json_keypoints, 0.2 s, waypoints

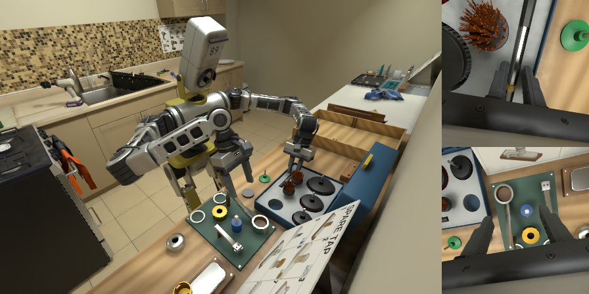R 496 -169 199, 34 4 -94, 12 -99 0, 68. L 475 155 47, 2 -26 -97, -100 -9 0, 21. Base. Camera 810 -479 622, -66 52 -55, 65 76 -6
{"right": {"points": [455.4, -173.7, 311.4, 490.8, -125.2, 198.5, 501.5, -212.7, 198.7]}, "left": {"points": [472.4, 186.0, 163.3, 454.2, 153.5, 47.4, 495.1, 157.0, 47.3]}, "base": [0.0, 0.0, 0.000]}

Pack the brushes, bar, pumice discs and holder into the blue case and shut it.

{"right": {"points": [448.2, -166.7, 312.4, 482.8, -117.6, 199.5, 495.0, -204.9, 199.7]}, "left": {"points": [472.1, 186.0, 173.3, 454.2, 153.3, 57.4, 495.1, 157.2, 57.3]}, "base": [-0.2, 0.0, 0.000]}
